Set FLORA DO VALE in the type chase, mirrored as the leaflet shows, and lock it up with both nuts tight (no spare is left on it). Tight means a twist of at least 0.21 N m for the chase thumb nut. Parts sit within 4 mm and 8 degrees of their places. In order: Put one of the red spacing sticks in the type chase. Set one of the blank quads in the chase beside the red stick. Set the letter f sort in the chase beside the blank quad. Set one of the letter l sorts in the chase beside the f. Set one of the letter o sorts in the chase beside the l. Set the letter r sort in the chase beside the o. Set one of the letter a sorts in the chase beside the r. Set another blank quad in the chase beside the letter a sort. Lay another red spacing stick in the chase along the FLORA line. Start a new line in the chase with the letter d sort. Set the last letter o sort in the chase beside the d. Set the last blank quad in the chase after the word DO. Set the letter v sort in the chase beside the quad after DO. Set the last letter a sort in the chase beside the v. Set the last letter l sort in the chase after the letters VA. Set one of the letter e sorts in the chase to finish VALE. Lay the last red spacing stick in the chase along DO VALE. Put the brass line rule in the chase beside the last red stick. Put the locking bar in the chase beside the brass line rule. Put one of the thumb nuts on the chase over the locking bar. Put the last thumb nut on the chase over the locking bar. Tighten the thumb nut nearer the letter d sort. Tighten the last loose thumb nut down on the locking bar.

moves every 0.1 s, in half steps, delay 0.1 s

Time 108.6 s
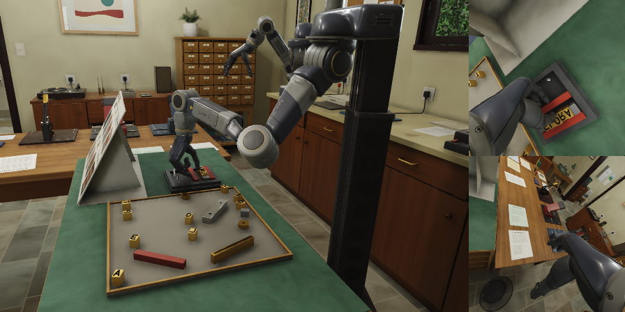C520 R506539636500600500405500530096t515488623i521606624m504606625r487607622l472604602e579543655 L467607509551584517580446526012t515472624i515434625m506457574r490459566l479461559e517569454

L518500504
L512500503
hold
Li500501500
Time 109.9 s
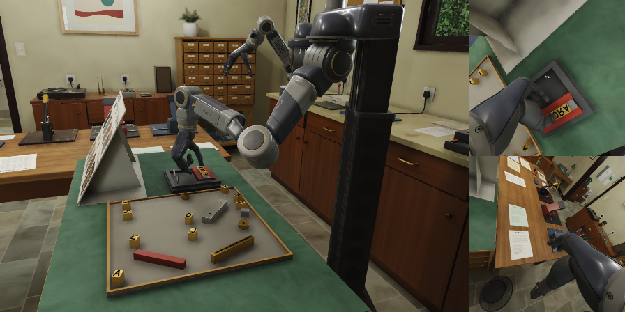C520 R506539636500600500405500530096t515488623i521606624m504606625r487607622l472604602e579543655 L469603510552584517580446526017t515476624i515431625m506456574r490459566l479461559e517569454

L505466452497540512500e508484457
L507482424498564518500e536494438
L510492402501582523500e564500426
L514496392505590524500e585504425
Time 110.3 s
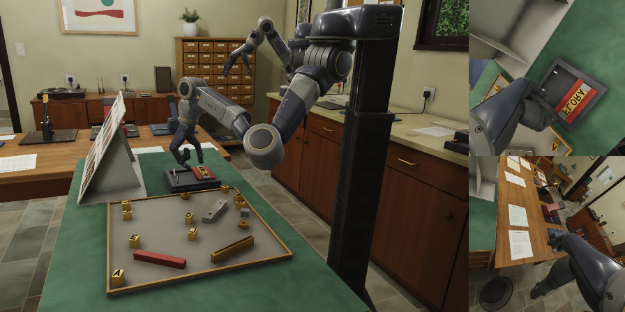C520 R506539636500600500405500530096t515488623i521606624m504606625r487607622l472604602e579543655 L469597496545589497589455493017t515476624i515431625m506456574r490459566l479461559e519567445

L514498390509592523500e593504433
L512498392514590522500e589478426
L512498392516588520500e576440410
L512500392517586516500e558418415
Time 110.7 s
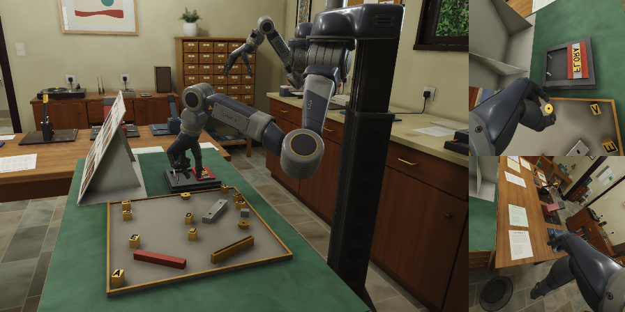C520 R506539636500600500405500530096t515488623i521606624m504606625r487607622l472604602e579543655 L471597472520596482570473433017t515476624i515431625m506456574r490459566l479461559e539565429

L510500392520582513500e537434445
L508502393521580509500e508462475
L508506393521582505500e477474491
L506516409520572502500e459478499
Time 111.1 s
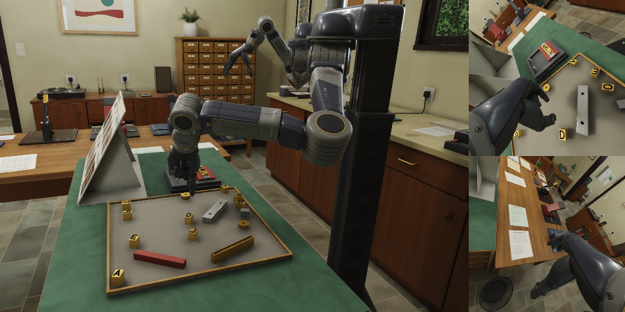C520 R506539636500600500405500530096t515488623i521606624m504606625r487607622l472604602e579543655 L472598449502599490518490402017t515476624i515431625m506456574r490459566l479461559e548552416

L502530435516554502500e456486506
L502532462508534500500e465492509
L504518484
L503506497
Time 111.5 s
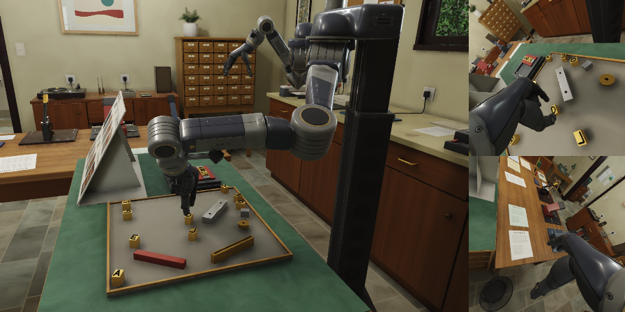C520 R506539636500600501405500530096t515488623i521606624m504606625r487607622l472604602e579543655 L473603437500600501483500401017t515476624i515431625m506456574r490459566l479461559e540549417

hold
hold
hold
L500504500500502500500
L500512500500504500500
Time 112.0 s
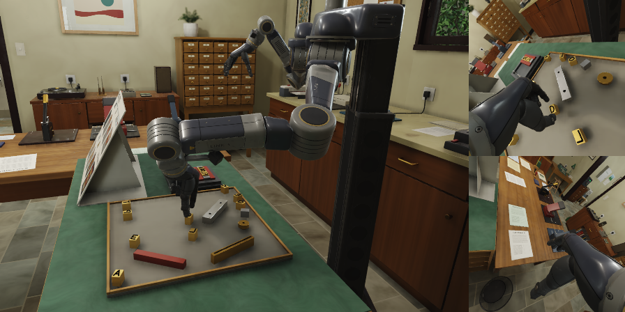C520 R506539636500600500405500530096t515488623i521606624m504606625r487607622l472604602e579543655 L473604436500600500483500401017t515476624i515431625m506456574r490459566l479461559e540549417

L500520502500504500500
L500524502500504500500
L500516500
L500506500500502500500
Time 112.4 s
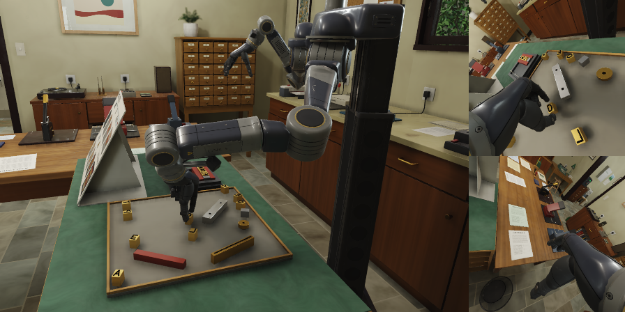C520 R506539636500600500405500530096t515488623i521606624m504606625r487607622l472604602e579543655 L472608437500600500480500402017t515476624i515431625m506456574r490459566l479461559e538550418

L502500500
hold
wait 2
Lt500495500i500505500
hold
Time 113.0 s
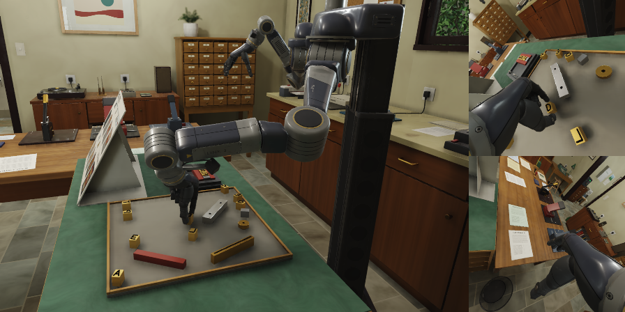C520 R506539636500600501405500530096t515488623i521606624m504606625r487607622l472604602e579543655 L472609437500600500479500402017t515476624i515431625m506456574r490459566l479461559e537550418

Li500505500
Lt500496500i500505500
Lt500496500i500505500
Lt500500499i500502500
Lt500495499i501506498m500500499r500500499l500500499
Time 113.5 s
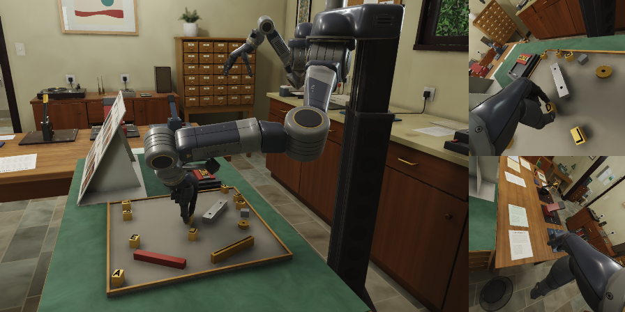C520 R506539636500600500405500530096t515488623i521606624m504606625r487607622l472604602e579543655 L472609437500600500479500402009t515471625i515436626m506457574r490459566l479461559e537550418

Lt501489497i502511496m500500497r500500497l501500497
Lt501486496i502513495
Lm500500497r500500497l501499497
L502494500t501485496i502513496m500500497r500500497l501499497
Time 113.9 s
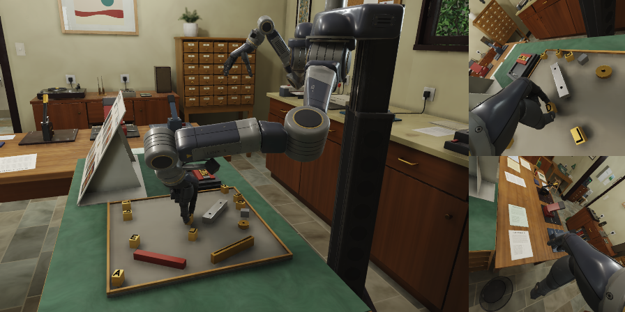C520 R506539636500600500405500530096t515488623i521606624m504606625r487607622l472604602e579543655 L472609437500600500479500402007t515470624i516438625m506456572r490460563l479461557e537550418

L502484500m500500497
L502466500m500500497r500500497l500500498
L502446502500498500500t501487496m500500497r500500497l500500498
L501446515498484500500e513486487
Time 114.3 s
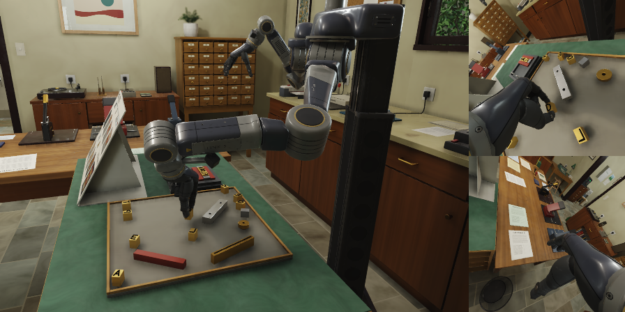C520 R506539636500600501405500530096t515488623i521606624m504606625r487607622l472604602e579543655 L472604437500600500480500402007t515469624i516437625m506456568r490460560l479460554e538549418

L500464537496464499500m500500497r500499497l500499498e531502489
L499480559496442501500e550524497
L498492582494420501500m500500497e560540505
L495498593492408498500e555542510
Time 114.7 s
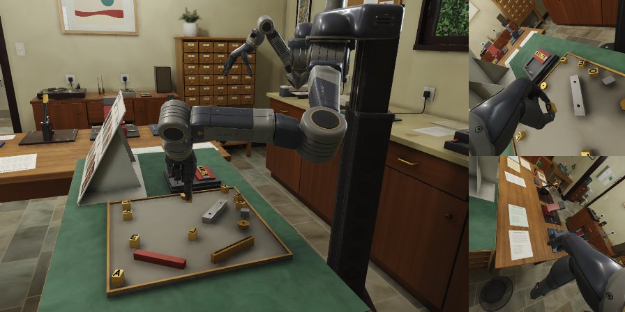C520 R506539636500600501405500530096t515488623i521606624m504606625r487607622l472604602e579543655 L471597446501600496513496401007t515469624i516438625m507456565r490459557l479459552e545550416

L495498595493408496500t502487496m500499498r499499499l500499499e536552524
L495498593495412497500e514580554
L494498589495414497500e495582567
L493498585495412495500e475556558
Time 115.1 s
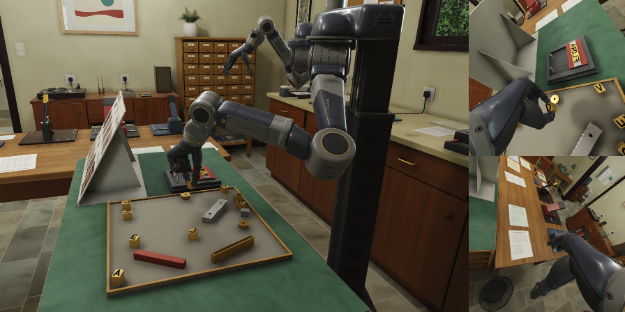C520 R506539636500600501405500530096t515488623i521606624m504606625r487607622l472604602e579543655 L471597464506600493567491426008t515469624i516438625m507455563r490458556l478459551e553563422

L493498585497412493500
L495500585497412493500
L494512583497412493500
L495524579500416492500e425518567
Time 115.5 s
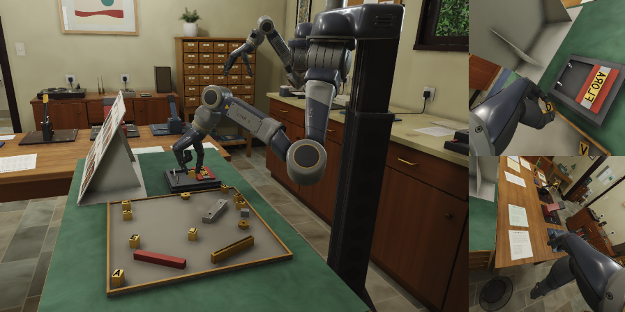C520 R506539636500600501405500530096t515488623i521606624m504606625r487607622l472604602e579543655 L469597486516599499598484492008t515469624i516438625m507455563r490458556l478458551e543573435

L497520557499438494500
L499508531498466498500
L501500513500486500500
hold
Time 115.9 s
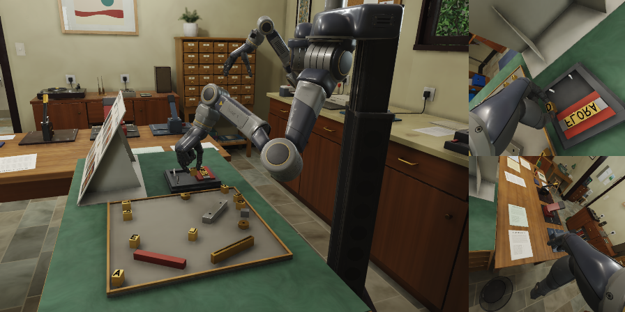C520 R506539636500600500405500530096t515488623i521606624m504606625r487607622l472604602e579543655 L468601497518598505594481530008t515469624i516438625m507455563r490458556l478458551e531575446

hold
hold
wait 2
L502508498500498500500
L502518498498498498500
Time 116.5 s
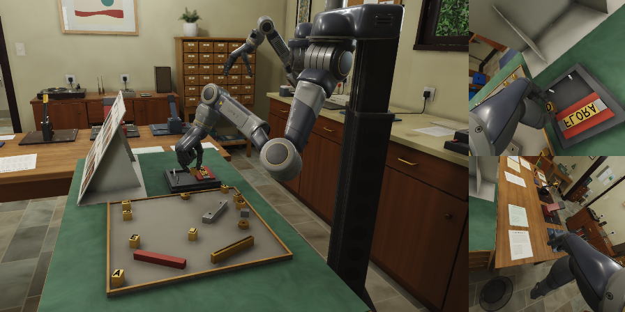C520 R506539636500600500405500530096t515488623i521606624m504606625r487607622l472604602e579543655 L468600497518598505593481530008t515469624i516438625m507455563r490458556l478458551e531575447

L502524498497498497500
L500526498494498499500
L501518496
L505508495
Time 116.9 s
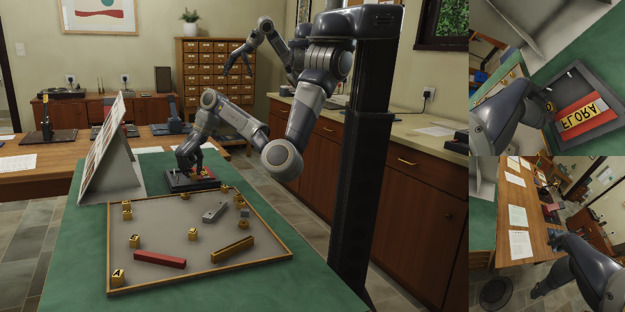C520 R506539636500600500405500530096t515488623i521606624m504606625r487607622l472604602e579543655 L468605497520598504593480532008t515469624i516438625m507455563r490458556l478458551e531576448

L505504495
L503502497
L503502497
hold
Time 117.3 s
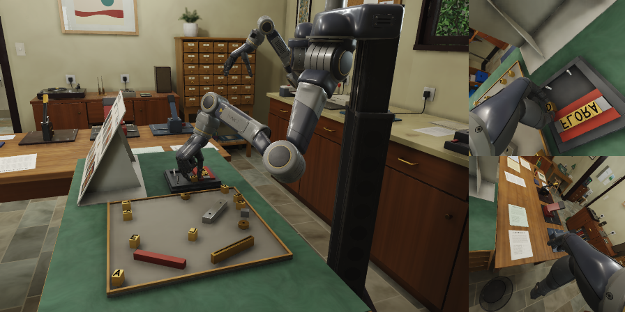C520 R506539636500600500405500530096t515488623i521606624m504606625r487607622l472604602e579543655 L469607496520598503593481532008t516469624i516438625m507455563r490458556l478458551e533577448

hold
hold
Lt501493498i501507498
L503500497t500501500i500501500
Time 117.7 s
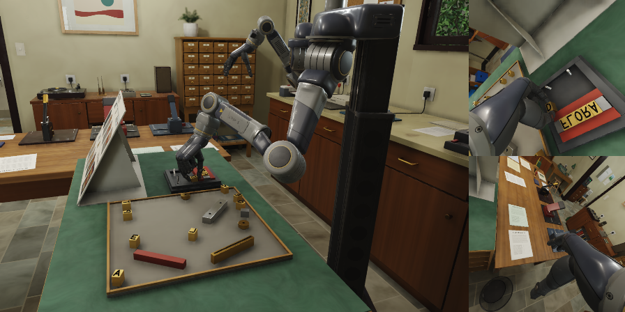C520 R506539636500600500405500530096t515488623i521606624m504606625r487607622l472604602e579543655 L469607496520598503593481532008t516469624i516438625m507455563r490458556l478458551e533577448

Lt500501500i500498500
Lt500502500i500497500
L500498498t500503500i500496500
L500496500t500504500
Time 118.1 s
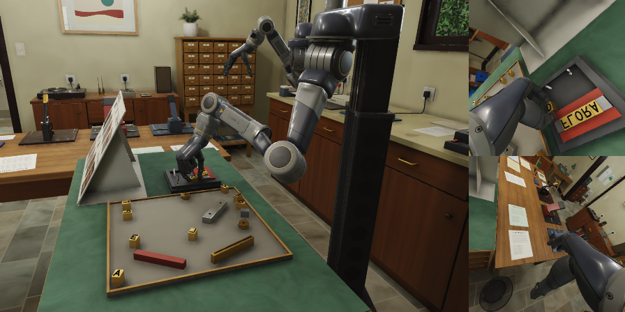C520 R506539636500600500405500530096t515488623i521606624m504606625r487607622l472604602e579543655 L469607496520598503593481533011t516472624i516435625m507455563r490458556l478458551e533577448

L500488500
L502476500500500502500t500501500i500499500
L506460499498500520500i500499500m500501503r500501502l500501502e504496491
L510448500496500536500i500499500m500501506r500501504l500501503e522502486
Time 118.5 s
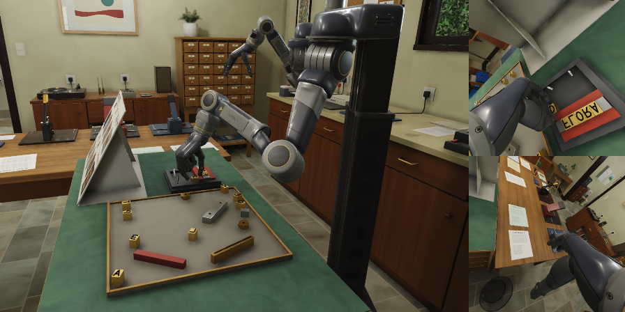C520 R506539636500600500405500530096t515488623i521606624m504606625r487607622l472604602e579543655 L469605496519598502593481533016t516475624i516433626m507455563r490458556l478458551e532577447

L508460500496500528500i499499500l501503504
L504482499497498512500t499501500m500500506r500501506l501501505
Lm500500503
Lr500500504l500500503
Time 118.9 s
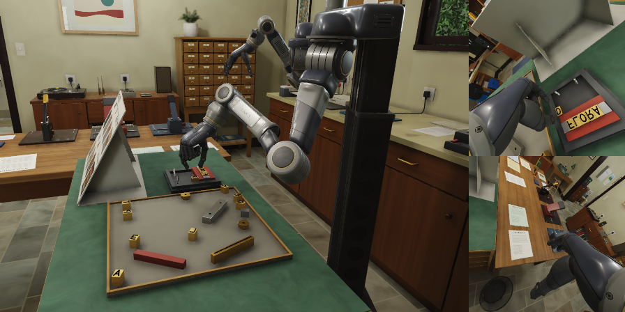C520 R506539636500600500405500530096t515488623i521606624m504606625r487607622l472604602e579543655 L469597496500600500594500534016t515475624i515431626m507456569r490459561l479461555e535577446

L502498498m500500502r500500502
Lr500500502l500500502
L502498498m500500502
Lm500500502e514518518
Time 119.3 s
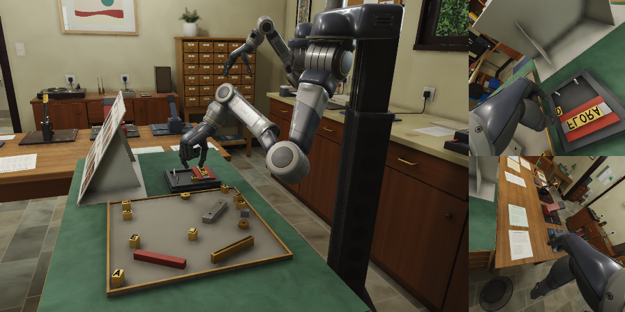C520 R506539636500600500405500530096t515488623i521606624m504606625r487607622l472604602e579543655 L469597496501600500594500534017t515476624i515431626m507457572r490460565l478461558e535577446

Le528532539
Lm499500502e533536546
Le530532548
Le529528545
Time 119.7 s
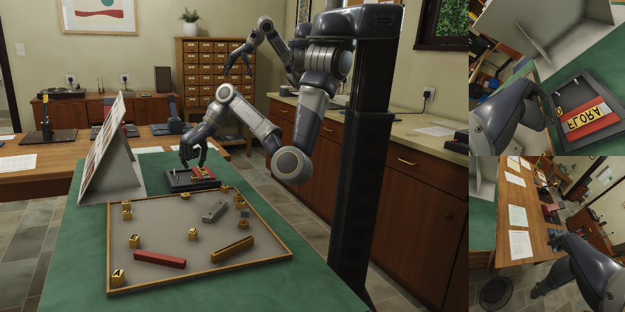C520 R506539636500600500405500530096t515488623i521606624m504606625r487607622l472604602e579543655 L469597496501600500594499534017t515476624i515431626m507457573r490460566l478461559e539582453

Le524520538
hold
hold
hold
